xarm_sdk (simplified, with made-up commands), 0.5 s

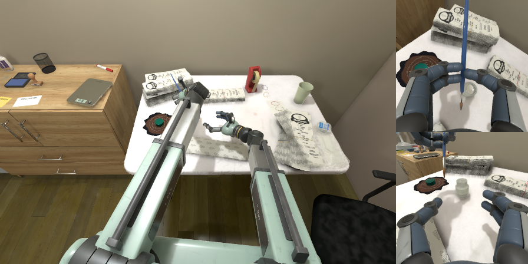R 708 -4 88, 62 74 -26, 77 -64 0, 75, tips 0 -47 145, 12 46 146, -12 45 146. L 780 153 167, 65 39 -65, 61 -78 15, 2, tips 0 11 130, 12 -8 131, -12 -8 131. Camera 36 7 809, 63 6 -77, 9 -100 0
right.set_servo_cartesian([707.8, -3.8, 87.6, 179.8, -74.9, 50.1])
right.set_gripper_position(507)
right.move_thumb(0.0, -46.7, 145.2)
right.move_index(11.5, 46.0, 146.1)
right.move_middle(-11.5, 45.3, 146.3)
left.set_servo_cartesian([780.0, 152.8, 167.1, 167.2, -47.8, 47.7])
left.set_gripper_position(13)
left.move_thumb(0.0, 11.4, 129.6)
left.move_index(11.5, -7.5, 130.7)
left.move_middle(-11.5, -7.6, 130.5)

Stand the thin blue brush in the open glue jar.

right.set_servo_cartesian([707.9, -3.5, 87.5, 179.8, -74.9, 50.1])
right.set_gripper_position(511)
right.move_thumb(0.0, -46.9, 145.2)
right.move_index(11.5, 46.4, 146.1)
right.move_middle(-11.5, 45.7, 146.3)
left.set_servo_cartesian([840.2, 111.7, 184.0, 179.8, -65.8, 16.9])
left.set_gripper_position(0)
left.move_thumb(0.0, 6.6, 126.5)
left.move_index(11.5, -4.1, 128.3)
left.move_middle(-11.5, -2.9, 127.8)
